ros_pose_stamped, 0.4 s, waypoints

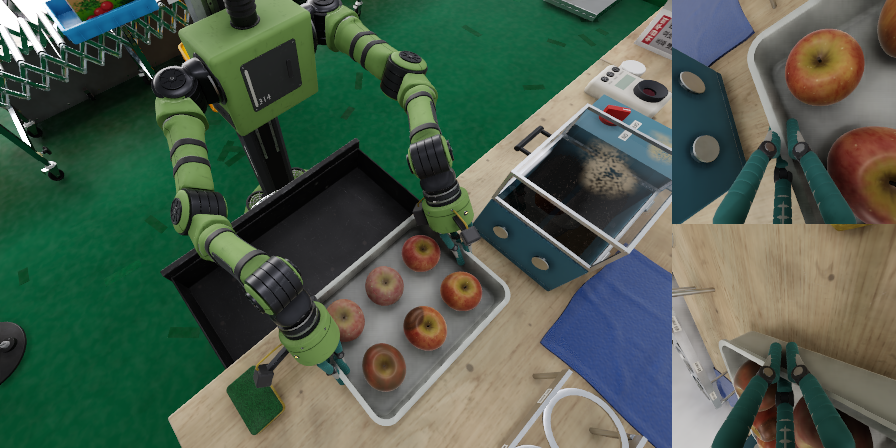R 738 -308 953, 59 -1 -81, -70 -50 -50, 8. L 739 25 954, 65 -2 -76, -2 -100 1, 8. Camera 766 -309 1554, -38 27 -88, 65 76 -4
right_pose: {position: {x: 0.7382, y: -0.3082, z: 0.9530}, orientation: {x: -0.825, y: 0.475, z: -0.268, w: 0.151}}
right_gripper: {position: 0.0076}
left_pose: {position: {x: 0.7393, y: 0.0245, z: 0.9538}, orientation: {x: 0.939, y: -0.005, z: 0.344, w: 0.009}}
left_gripper: {position: 0.0077}

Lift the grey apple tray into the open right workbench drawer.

right_pose: {position: {x: 0.7356, y: -0.3075, z: 0.9629}, orientation: {x: -0.824, y: 0.473, z: -0.272, w: 0.152}}
right_gripper: {position: 0.0000}
left_pose: {position: {x: 0.7349, y: 0.0224, z: 0.9639}, orientation: {x: 0.938, y: -0.007, z: 0.345, w: 0.018}}
left_gripper: {position: 0.0000}
